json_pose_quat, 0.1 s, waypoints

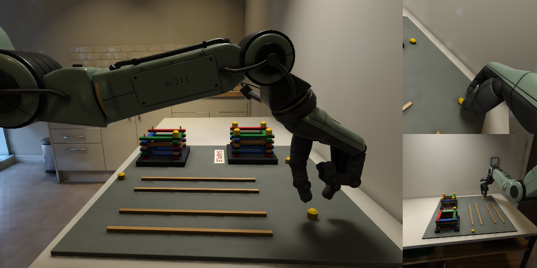R 820 33 64, 0 0 -100, 99 12 0, 11, tips 19 35 149, 21 77 150, 8 53 90, -13 49 80. Base. Camera 605 -366 284, 2 96 -26, 100 -3 -2
{"arm": {"position": [0.820, 0.033, 0.064], "rotation": [0.001, -0.662, -0.749, 0.001], "gripper": 0.011, "thumb": [0.019, 0.035, 0.149], "index": [0.021, 0.077, 0.150], "middle": [0.008, 0.053, 0.090], "ring": [-0.013, 0.049, 0.080]}, "base": [0.000, 0.000, 0.000]}

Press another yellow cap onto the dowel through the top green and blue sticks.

{"arm": {"position": [0.815, 0.033, 0.044], "index": [0.020, 0.077, 0.150], "middle": [0.007, 0.052, 0.089]}}
